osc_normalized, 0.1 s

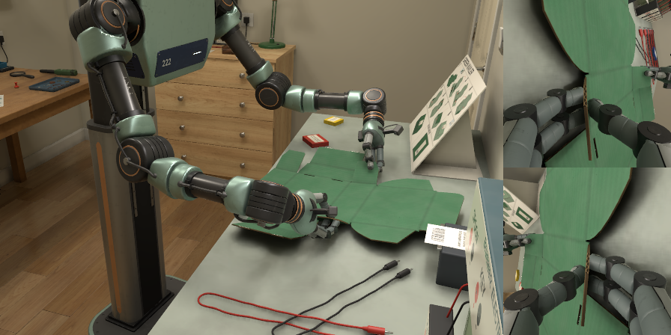R 617 -165 45, 25 83 -50, 24 -56 -79, 0, tips 0 -8 144, 12 8 146, -12 5 146. L 617 157 44, 25 -82 -51, -25 -56 79, 0, tips 0 7 143, 12 -9 145, -12 -6 144. Base. Camera 925 -1102 601, -43 81 -41, 88 47 0

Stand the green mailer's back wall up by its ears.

[-0.024, -0.003, 0.012, 0.028, -0.152, 0.065, 1.00, 0.000, 0.000, 0.000, 0.000, 0.000, 0.000, 0.000, 0.007, 0.003, -0.022, 0.002, 0.013, -0.022, -0.136, -0.063, 0.99, 0.000, 0.000, 0.000, 0.000, 0.000, 0.000, 0.000, 0.000, 0.000, 0.000, 0.000, 0.000]
